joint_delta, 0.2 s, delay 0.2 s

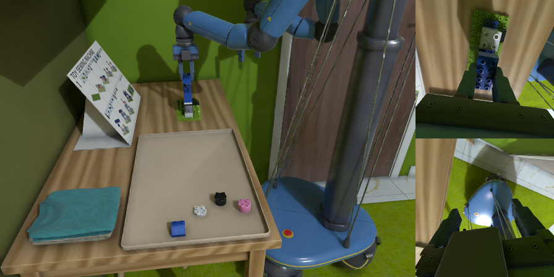R joints 12 -15 127 0 -112 27, 326 -266 158, 0 1 -100, -63 -78 0, 94. L joints -24 25 77 0 -102 132, 543 11 149, 0 0 -100, -95 -30 0, 30. Torso joints 748. Base. Camera 194 1153 574, 20 -84 -51, -98 -22 -2

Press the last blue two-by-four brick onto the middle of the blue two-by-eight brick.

L500500482500518500471 B500500500
